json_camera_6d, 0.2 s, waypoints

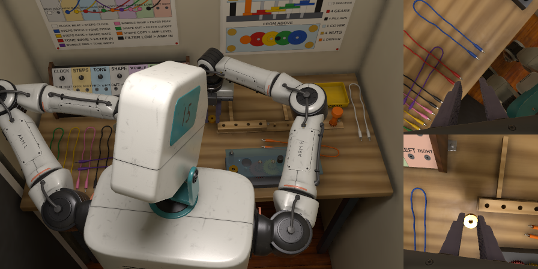R 33 -53 1359, 3 56 83, 100 3 -5, 25. L -162 90 1197, 3 57 82, 75 53 -40, 36. Base. Camera 1178, -3 -57 -82
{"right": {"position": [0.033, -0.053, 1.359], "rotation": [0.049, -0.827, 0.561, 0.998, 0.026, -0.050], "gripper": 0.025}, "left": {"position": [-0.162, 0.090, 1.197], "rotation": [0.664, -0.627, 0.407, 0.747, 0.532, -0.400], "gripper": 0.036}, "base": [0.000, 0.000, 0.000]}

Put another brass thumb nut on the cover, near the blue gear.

{"right": {"position": [0.077, -0.040, 1.333], "rotation": [0.050, -0.820, 0.570, 0.998, 0.024, -0.054], "gripper": 0.000}, "left": {"position": [-0.162, 0.090, 1.197], "rotation": [0.664, -0.628, 0.407, 0.747, 0.532, -0.398], "gripper": 0.036}, "base": [0.000, 0.000, 0.000]}
